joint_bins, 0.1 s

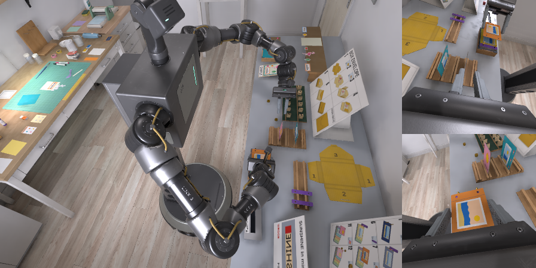R joints 51 36 -76 106 -44 -4 -131, 432 -34 89, -2 77 -64, 100 2 0, 85. L joints 61 54 -76 93 -51 23 -142, 510 233 135, 2 -76 -64, -100 -2 0, 22. Torso joints 808. Base. Camera 397 -610 1018, -24 57 -79, 96 24 -12

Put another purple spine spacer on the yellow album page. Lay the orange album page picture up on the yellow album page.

128 125 128 126 128 126 128 186 128 128 128 128 128 128 128 50 128 128 128 128
